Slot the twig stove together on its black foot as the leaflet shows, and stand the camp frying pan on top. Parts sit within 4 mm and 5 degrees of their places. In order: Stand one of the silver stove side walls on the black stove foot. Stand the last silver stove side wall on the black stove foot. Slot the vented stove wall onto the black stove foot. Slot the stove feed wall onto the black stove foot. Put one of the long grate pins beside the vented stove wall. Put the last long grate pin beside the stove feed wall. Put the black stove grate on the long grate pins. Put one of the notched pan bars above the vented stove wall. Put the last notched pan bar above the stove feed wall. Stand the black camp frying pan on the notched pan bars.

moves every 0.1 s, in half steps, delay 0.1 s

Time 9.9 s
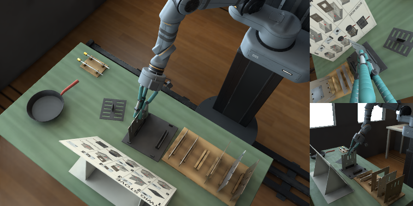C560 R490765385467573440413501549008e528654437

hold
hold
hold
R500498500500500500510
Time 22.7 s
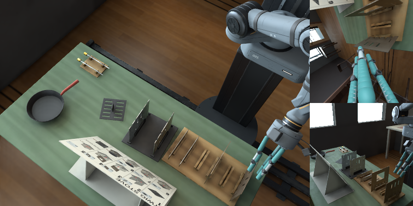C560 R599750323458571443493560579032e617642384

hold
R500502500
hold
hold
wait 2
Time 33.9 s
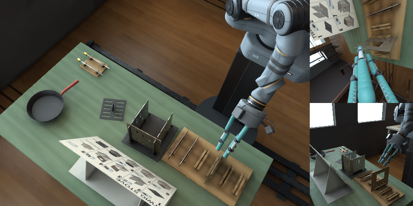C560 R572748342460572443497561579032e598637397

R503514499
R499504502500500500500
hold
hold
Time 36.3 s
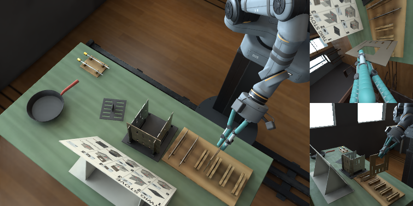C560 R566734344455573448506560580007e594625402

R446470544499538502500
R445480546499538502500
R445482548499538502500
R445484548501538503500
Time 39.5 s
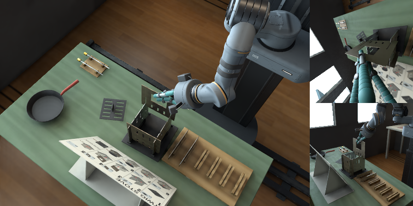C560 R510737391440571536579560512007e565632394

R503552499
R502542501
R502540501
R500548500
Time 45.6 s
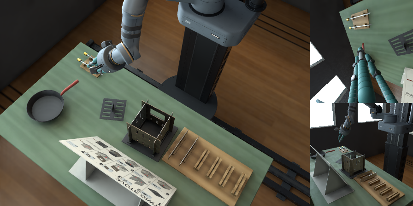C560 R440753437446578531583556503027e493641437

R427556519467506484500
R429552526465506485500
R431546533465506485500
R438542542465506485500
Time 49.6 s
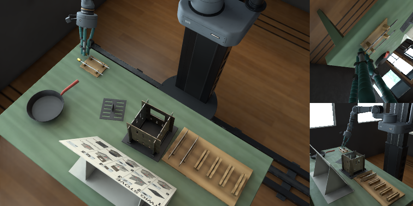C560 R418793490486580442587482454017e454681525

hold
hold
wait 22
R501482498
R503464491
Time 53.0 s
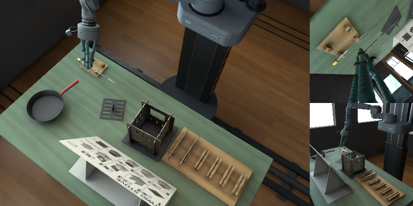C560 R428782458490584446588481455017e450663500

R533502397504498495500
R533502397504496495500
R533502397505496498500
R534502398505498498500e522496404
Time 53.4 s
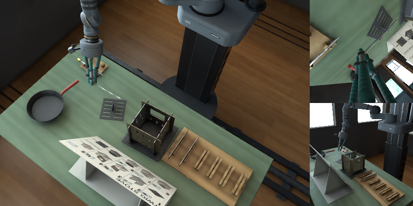C560 R435783436494586449588481457017e450661478

R535502396505496498500
R533498401503496497500
R531500403503498497500
R529502413503498497500
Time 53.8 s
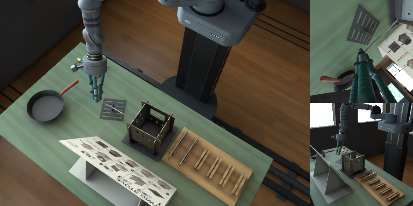C560 R443783414497588453589481458017e456660457

R524504439
R518506466500498500500
R512506483
R507504492
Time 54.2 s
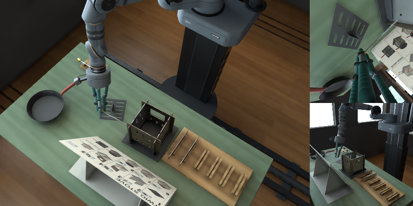C560 R448784402498589454589481459017e461661444

R505502498
R502502501501500498500
hold
R500500500
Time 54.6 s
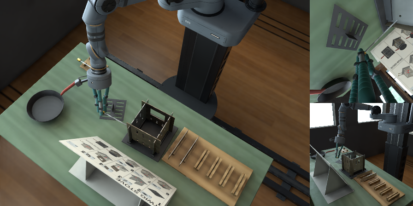C560 R449785401499589454589480459017e461661443

hold
hold
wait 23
R504500501
R508500503499500502500
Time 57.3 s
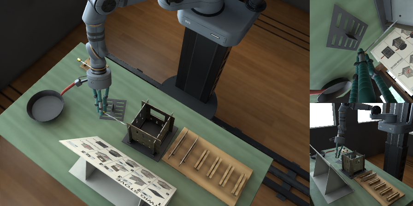C560 R449785401499589454589480459017e461661443

R508498501
R511498500
R510500497
R508500496
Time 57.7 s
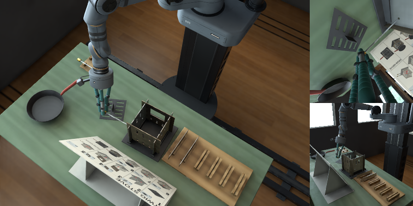C560 R451785401498589454589481459017e462661442

R508500494
R508500494
hold
R503500499
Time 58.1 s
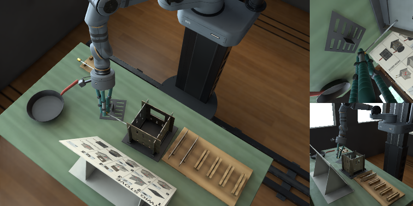C560 R453785400498589454589481459017e462661441

hold
hold
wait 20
R503500499
R513498494
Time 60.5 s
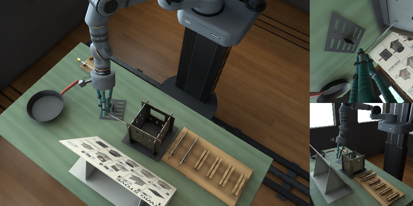C560 R453785400498589454589481459017e462661441

R524498485
R536500477
R544500471
R549500471
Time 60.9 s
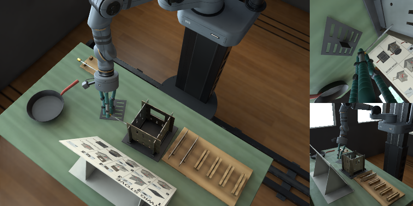C560 R458785397498589454589481459017e465660437

R550500473
R550500473
R546500472
R540500476
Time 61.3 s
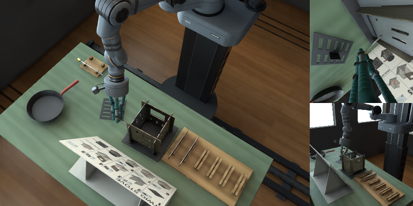C560 R468785391498589454589481459017e471660428

R532500482500500500500
R519498488
R510500495
R505500498
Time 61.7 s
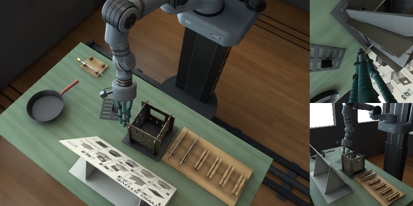C560 R475785387497589454589481459017e477659421

hold
hold
hold
hold
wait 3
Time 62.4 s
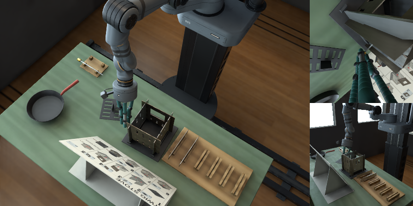C560 R476785387498589454589481459017e477659421

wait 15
R502500501
R504500499
R508500496499500502500
R510500495
R510500495
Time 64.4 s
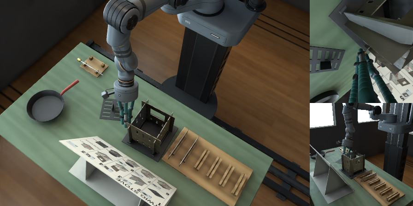C560 R477785386497589454589482459017e478659420

R508500494
R508500494
R508500494
R508500494
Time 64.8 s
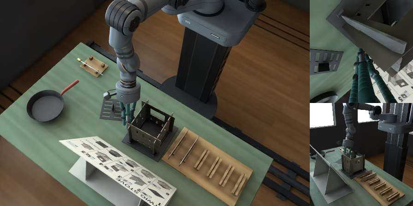C560 R479785385497589454589482459017e479660418

R510500495
R510500495
R508500494
R508500494
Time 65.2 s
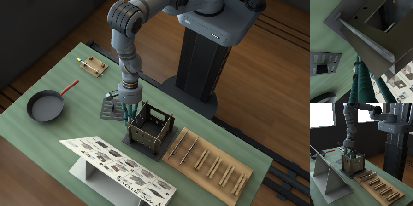C560 R481785384497589454589482459017e481660417

R508500494
R508500496
R505500498
hold
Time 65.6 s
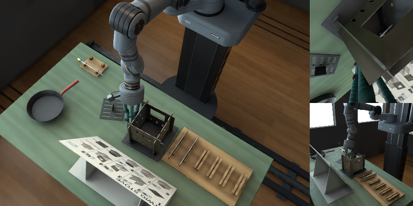C560 R483785383497589454589482459017e483660415

hold
hold
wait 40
R500500500500500500510
R500500500500500500509
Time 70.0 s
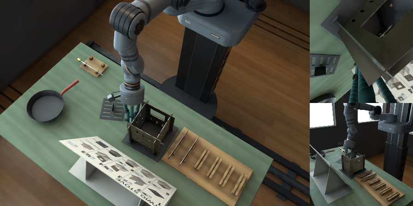C560 R483785383497589454589482459017e483660415

hold
hold
R499494502
R501482509
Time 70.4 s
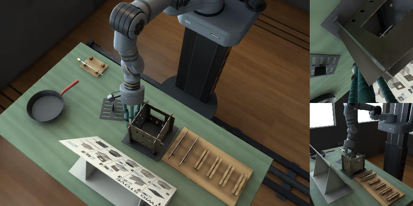C560 R483785383497589454589482459026e483660415

R498470523
R485468543
R470476561
R453490577497502501500e453494577
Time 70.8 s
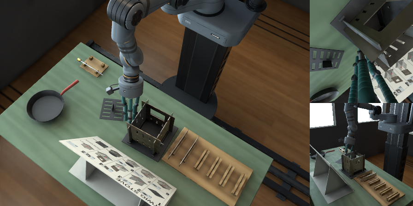C560 R481778390496589454589482459026e481654420

R444500586495502502500
R442504590496502501500
R441504587497502501500
R441504587497502503500
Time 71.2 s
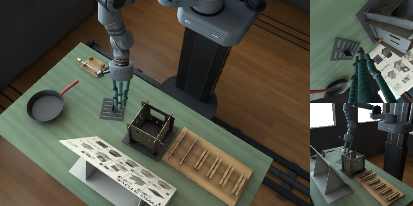C560 R468778409495587452589482457026e469654438

R442502590
R440502591497502501500
R441502589495502502500
R441502589495502502500
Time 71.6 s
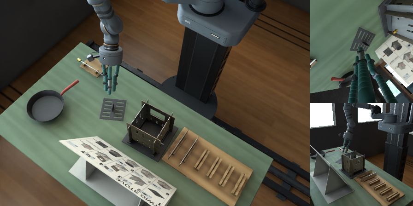C560 R455779428492586449589482457026e458656461

R442502590497502501500
R442504590497502501500
R441504587497504503500
R441502587497504503500
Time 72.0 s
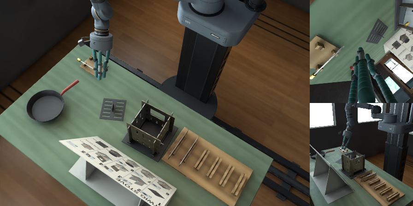C560 R442779447491584447588482456026e452657485

R441500587497502503500
R441502589497502503500
R442502590497502503500
R443502588497502503500
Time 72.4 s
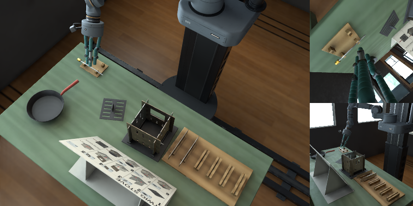C560 R429780467488582445588483455026e452661505

R444502586497502501500
R446504580497502501500
R454508564
R469516533499502502500
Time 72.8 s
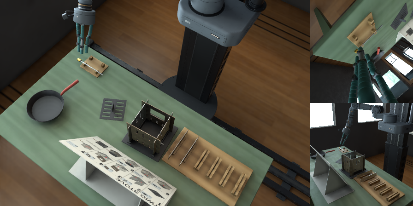C560 R417781485487581443587482455026e454667520

R480520508
R491516495
R496510492
hold
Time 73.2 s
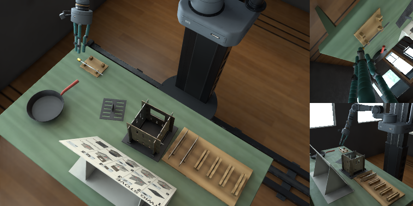C560 R413784487486581442587482454026e454674522

hold
R496508492
R493518485
R490524480
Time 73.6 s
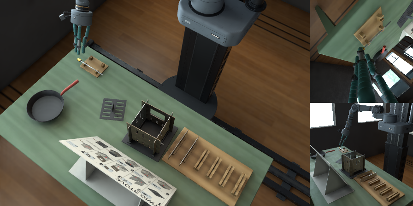C560 R413786486486581442587482454026e453675521

R491526478499502502500
R493528478
R493524483500500500500
R495514490
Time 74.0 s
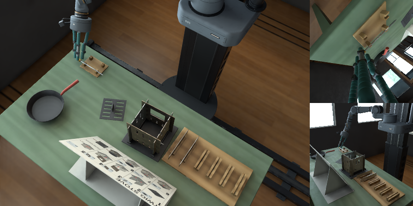C560 R411791481485580442587483454026e452681518

R498506495500500500475
R498502499
R500502500
hold
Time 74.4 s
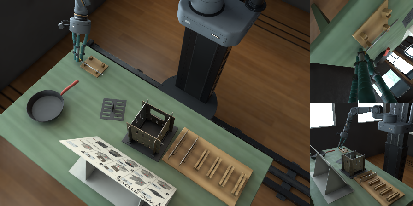C560 R410793480486580442587482454018e452683516

hold
hold
hold
hold
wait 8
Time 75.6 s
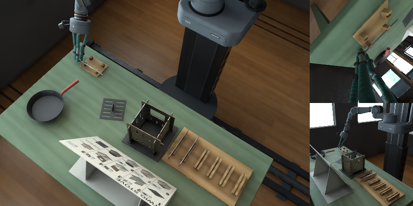C560 R410793480485580442587482454016e452683517

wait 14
R501484498
R505466493503500499500
R516450472508500494500
R533450448514498490500
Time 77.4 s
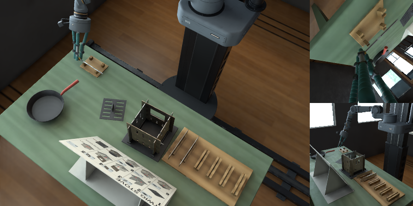C560 R411788479486581444586483453016e452679516

R546470425522496485500
R555492411526496480500
R557502406528496480500
R556504408528496480500
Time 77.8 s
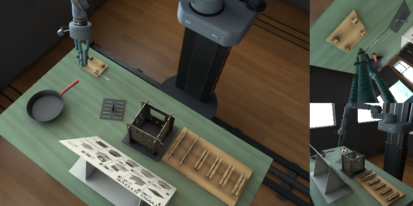C560 R422783463496591458585481452016e450663498

R558504408528496480500
R558504408528496480500
R559504406528496480500
R559502406528498480500
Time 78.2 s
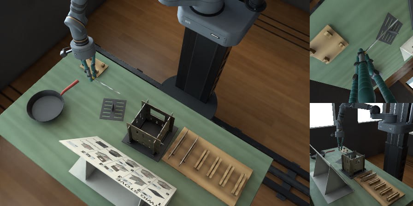C560 R434783443510597478584480450017e452659470

R558502408529498483500
R555502411529496483500
R553502417527496484500
R548504426522498485500
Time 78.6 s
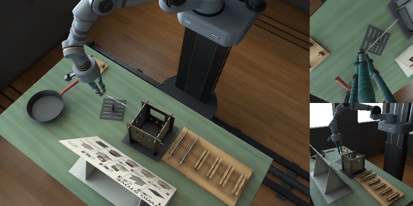C560 R447784424524597500583480448016e459663444

R538504448514500490500
R529504472508500494500
R519504488
R512504496
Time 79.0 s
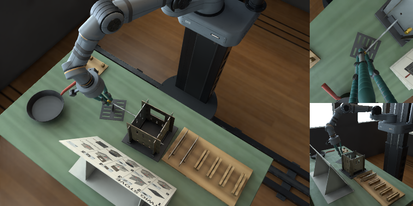C560 R455785414530595511582480446016e465670430

hold
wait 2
R500500500
hold
hold
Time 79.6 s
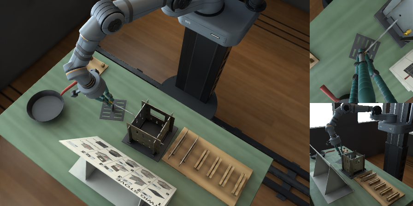C560 R456785414530595510582480446016e465670429

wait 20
R504500501
R506498500499498497500
R509498499
R509498499
R510500497
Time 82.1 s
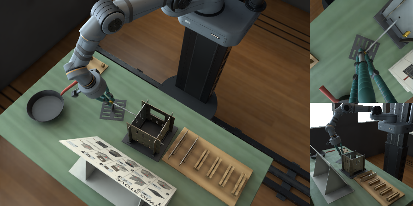C560 R457785414531595510582479447016e465670429

R508500496
R508500496
R506500496
R503498497
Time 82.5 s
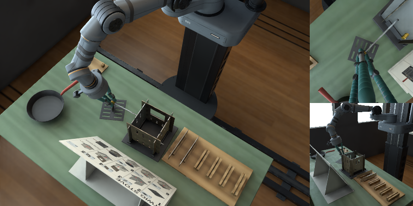C560 R459785413531595510582479447016e466669428

R503498499
hold
hold
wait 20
R511500493
